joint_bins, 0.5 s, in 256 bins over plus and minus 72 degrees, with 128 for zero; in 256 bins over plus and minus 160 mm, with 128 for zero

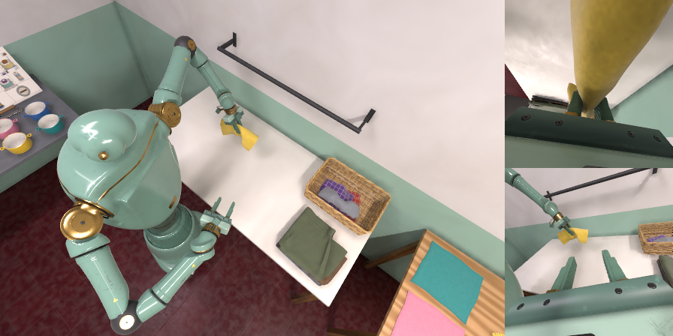R joints 61 40 -77 114 -70 27 -63, 384 48 344, 0 98 -21, 100 0 1, 48. L joints 29 116 -80 117 -50 12 -56, 257 529 206, 44 -13 -89, 28 96 0, 19. Torso joints 426. Base. Camera 567 -304 1288, -13 50 -86, 94 34 6

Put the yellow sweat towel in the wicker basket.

128 128 128 128 128 128 128 112 125 129 138 122 127 137 131 24 128 128 128 128
